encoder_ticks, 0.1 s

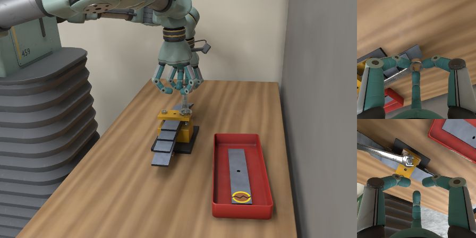R joints 106 2 -110 85 -97 86 -38, 485 55 1012, 0 0 -100, 0 -100 0, 27, tips 0 -22 132, 19 11 132, -18 11 132. L joints 74 48 -77 107 -143 122 112, 467 267 942, -3 8 -100, -10 99 8, 22, tips 0 21 132, 20 -10 131, -12 -8 129. Torso joints 409. Base. Camera 698 -824 1368, -21 87 -44, 98 21 -4
3252,2070,795,3013,944,3032,1616,27,0,-22,132,19,11,132,-18,11,132,2891,2591,1166,3269,417,3435,3321,22,0,21,132,20,-10,131,-12,-8,129,409,0,0,2048

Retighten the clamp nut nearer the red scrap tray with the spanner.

3251,2069,794,3010,945,3032,1613,27,0,-22,132,19,10,132,-18,11,132,2893,2589,1167,3256,415,3427,3310,7,0,18,130,6,-5,122,-11,-8,129,409,0,0,2048
